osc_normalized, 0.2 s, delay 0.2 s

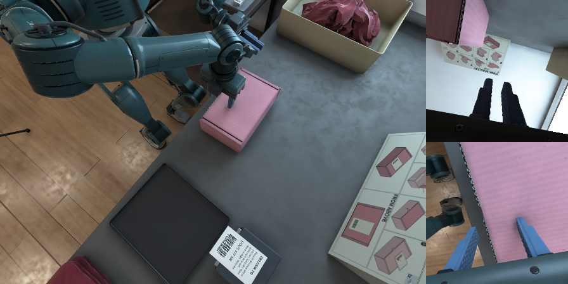R 457 -22 88, -3 0 -100, 100 3 -3, 58. L 452 173 120, 99 -3 -14, 3 100 -3, 15. Base. Camera 665 -313 652, -24 27 -93, 80 60 -3

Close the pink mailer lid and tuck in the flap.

[0.023, -0.127, 0.198, 0.001, -0.088, -0.003, 0.46, 0.127, 0.100, 0.046, 0.125, 0.123, -0.142, 0.73, 0.000, 0.000, 0.000]
